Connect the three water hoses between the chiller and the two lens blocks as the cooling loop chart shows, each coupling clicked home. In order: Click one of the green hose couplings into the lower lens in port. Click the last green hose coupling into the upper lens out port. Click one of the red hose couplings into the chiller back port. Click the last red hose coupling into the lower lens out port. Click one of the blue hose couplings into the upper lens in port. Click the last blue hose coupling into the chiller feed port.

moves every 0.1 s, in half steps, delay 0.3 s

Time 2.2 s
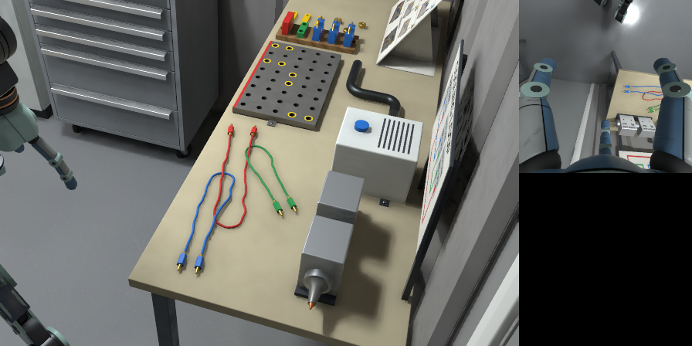C544 R412673421500600500561500579142t500418647i571541647m429541647e331619453

hold
B500501501
B500504503
B500509507
B500514511
B500518514
B500522517
B500526520
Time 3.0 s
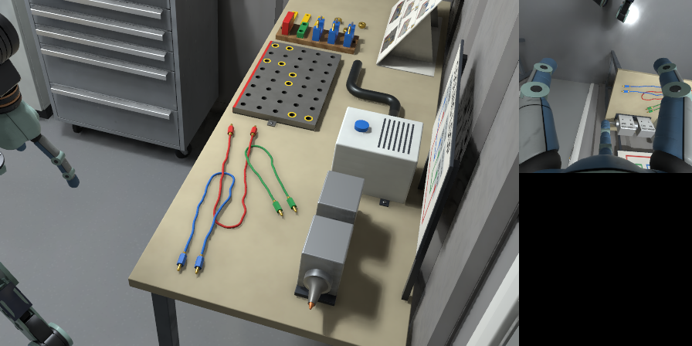C544 R413672422500600500560500580142t500418647i571541647m429541647e332619454

B500529522
B500531525
B500533526
B499536528
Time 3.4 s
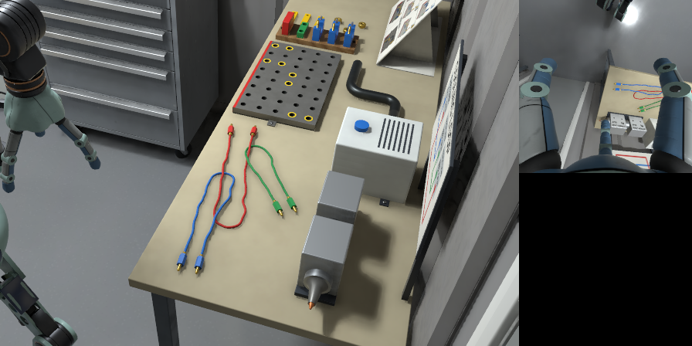C544 R421672436500600500555500583142t500418647i571541647m429541647e340619464

B499537529
B499538530
B500538530
B500537529
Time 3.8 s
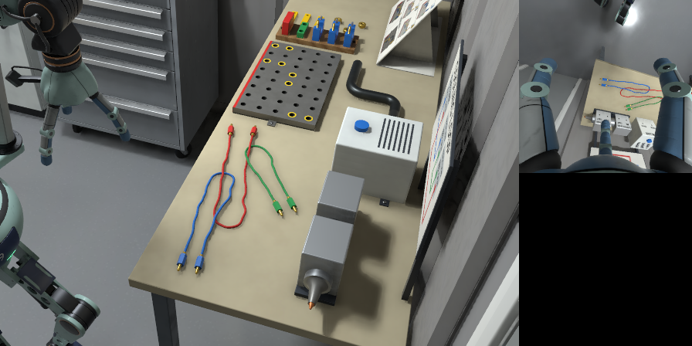C544 R432673455500600500548500588142t500418647i571541647m429541647e348619477

B500536528
B499535527
B499533526
B500530524
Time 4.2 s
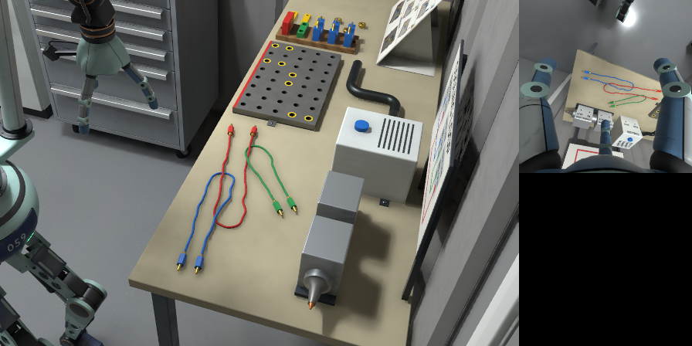C544 R440673475500600500541500591142t500418647i571541647m429541647e354619488

B500527522
B500524519
B500521516
B500517513
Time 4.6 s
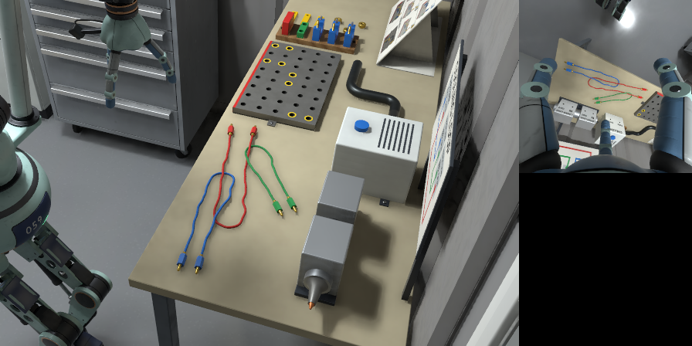C544 R447673497500600500533500594142t500418647i571541647m429541647e361619504

B500512510
B500507506
hold
hold
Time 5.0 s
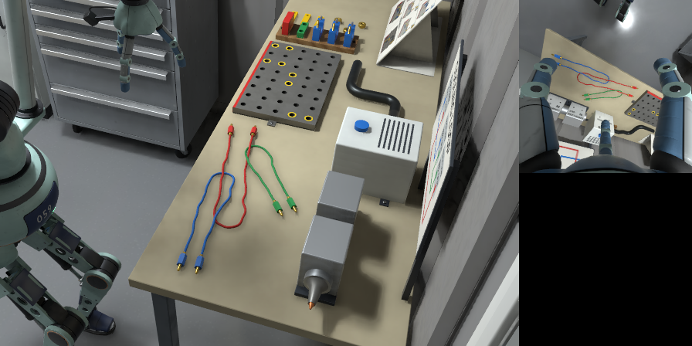C544 R450673510500600500529500596142t500418647i571541647m429541647e363619511

hold
hold
hold
hold
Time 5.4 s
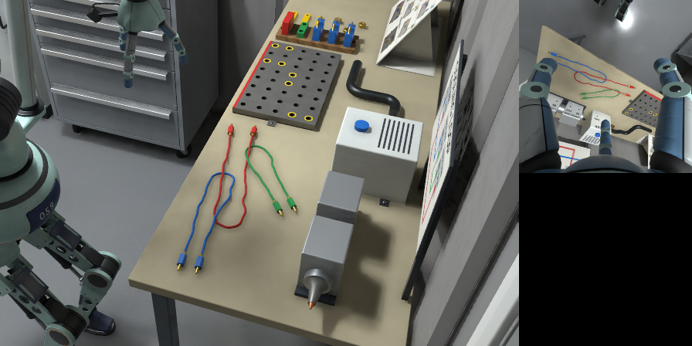C544 R450673511500600500528500596142t500418647i571541647m429541647e363619512

R500490500e500492500
R500474500e500476500
R501458499e500460500
R503450500e500454500
R503448500e500454500
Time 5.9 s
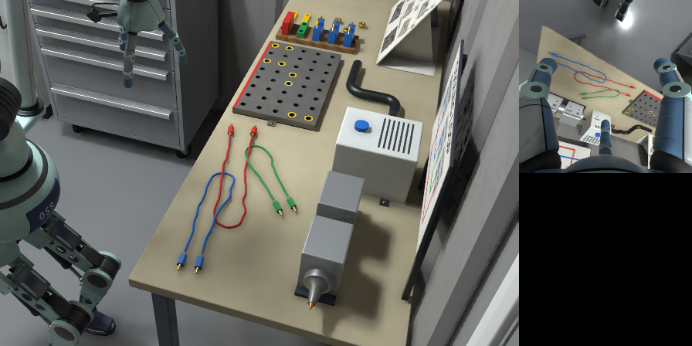C544 R450672511500600500528500596142t500418647i571541647m429541647e363618512

R500452500e499454501
R500458500e497452500
R500472500e496452502
Re497466500
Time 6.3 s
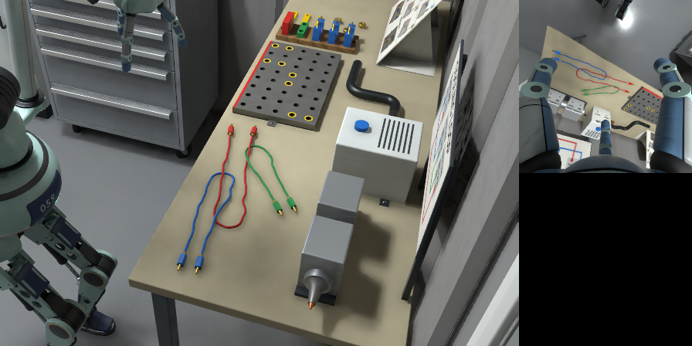C544 R450660511500600500528500596142t500418647i571541647m429541647e364606512

hold
hold
hold
hold
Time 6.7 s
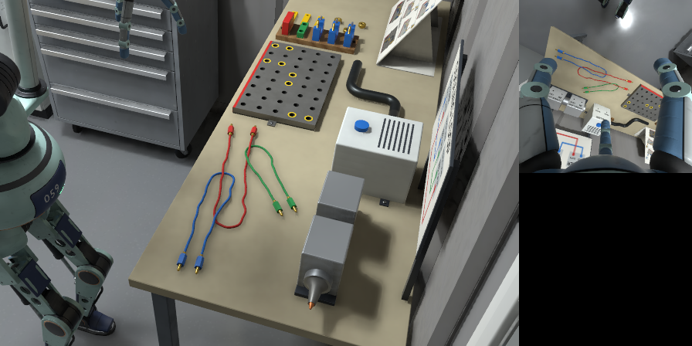C544 R451655511500600500528500596142t500418647i571541647m429541647e363599512

hold
hold
hold
hold
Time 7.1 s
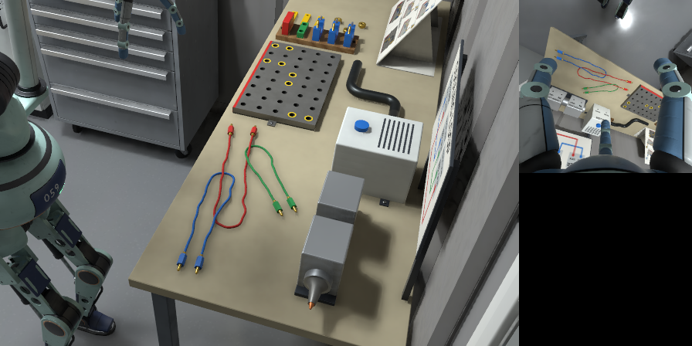C544 R450655511500600500528500596142t500418647i571541647m429541647e363600512

hold
hold
R500500500
hold
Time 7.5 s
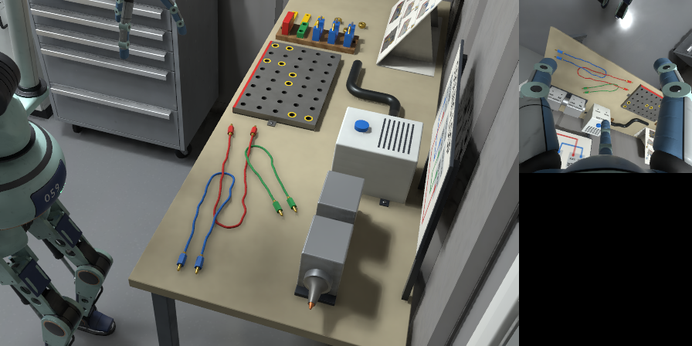C544 R450655511500600500528500596142t500418647i571541647m429541647e363600512

hold
R510510498504506498500t500503500i497498500m503498500
R521522498511514497500t500512500i490494500m510494500
R534538493517526494500i490494500m510494500
R542548493522536491500t500510499i491495499m509495499
R545552493528542488500t500507499i491495499m509495499
R545550493531546485500t500506500i490495500m510495500
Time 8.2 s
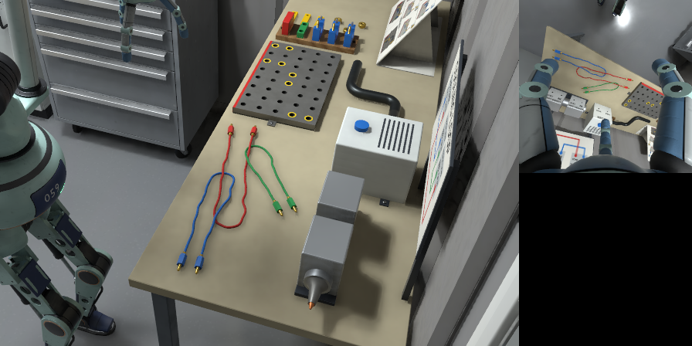C544 R452657511501600504533496594138t500423647i567538647m433538647e365600512

R541548495531550485500t500505500i489494500m511494500
R538548495529552486500t500506500i489494500m511494500
R535544495528550488500t500507500i490494500m510494500
R535542495528552488500t500508500i490494499m510494499
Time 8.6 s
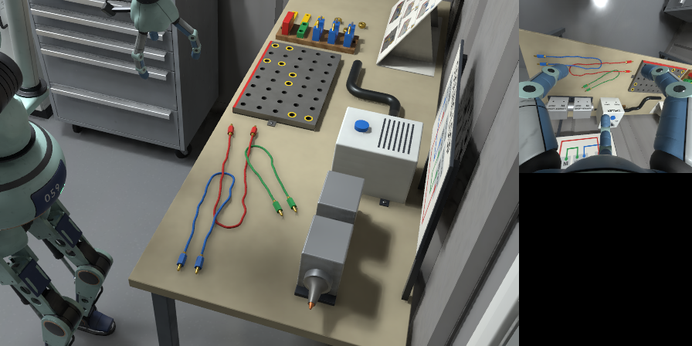C544 R464670510515596523561472574108t500435646i553531647m447531647e369600512

R535540495529554489500t500509500i490494495m510494495
R534540496528554491500t500509500i490494491m510494491
R532540498527554492500t500509500i488493487m512493487
R532540498527554492500t500511496i490494491m510494491
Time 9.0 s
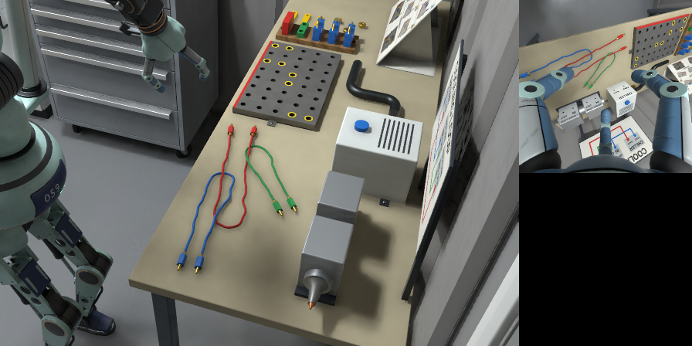C544 R472679509534588533580454538083t500444646i540523646m460523646e370600512

R532540498527554495500t500512492i490494495m510494495
R532540498525554496500t500512489i492496498m508495498
R534540499524556498500t500513490i495497499m505497499
R535540500523556499500t500510494
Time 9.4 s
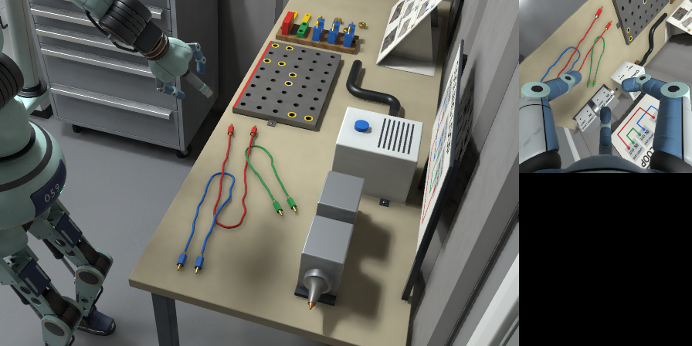C544 R480687508552579533584447494053t500457644i526515634m474515634e373600511

R537542502521556501500t500507497i499499500
R541546500516556501500t500505499
R552556500503556500500t500502500
R562568501490554502500t500498500i493496496m507496496
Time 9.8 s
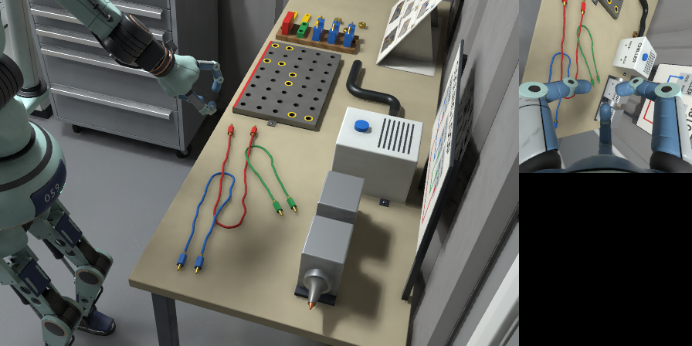C544 R488696507564573522572451451034t500472633i521512632m479512632e378602510

R564572503486554500500t500502500i499500500m501500500
R564568503489556497500i501501501
R561556503494558494500i503502502
R550548503501558493500
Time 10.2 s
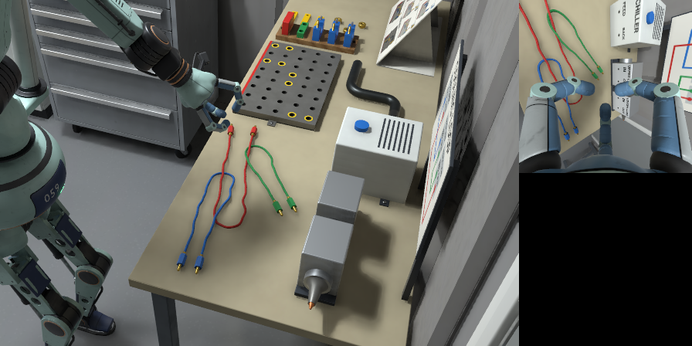C544 R499710506567574495548452426028t500474633i517510631m482510631e395606512

R547544503505558491500
R547546503507560490500
R547548503507560490500
R547550503507558490500
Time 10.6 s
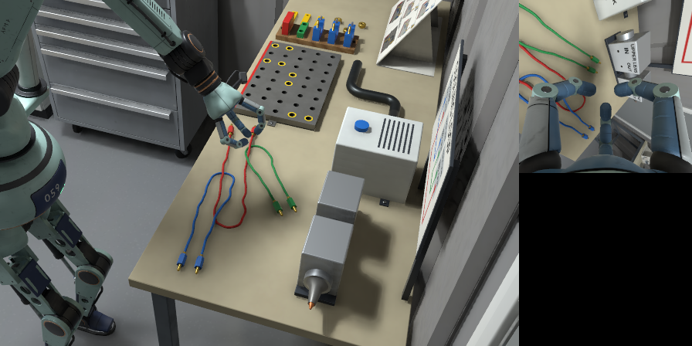C544 R511722505561572465511449414029t500477633i519511633m481511632e414617518

R547552500507558490500
R547556500507556490500
R545560502508554488500
R542560502508550488500
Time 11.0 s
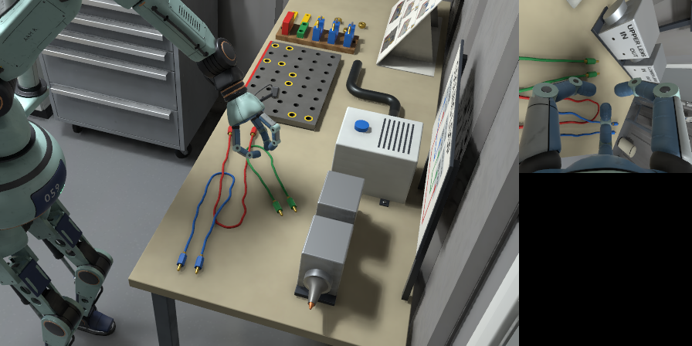C544 R519731504547570447474454415029t500477633i519511633m481511632e426628524

R534554502505536491500
R526546502503520494500
R516532501501508496500
R510520501500502497500
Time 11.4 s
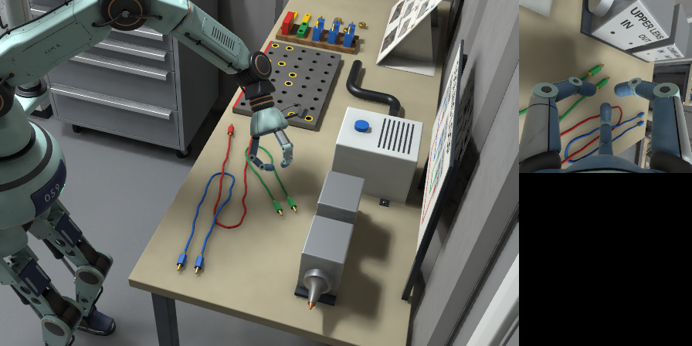C544 R528744504528571436438462431029t500477633i519511633m481512632e441648529

R506510500
hold
R500500500
R500500500
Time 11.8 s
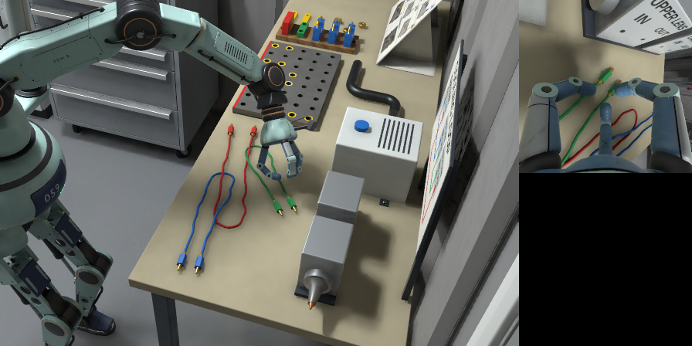C544 R532751504524571434431465437029t500477633i519511633m481512632e445659530

hold
hold
R505500491504500493500
R511498480507500484500
R515496473508500474500
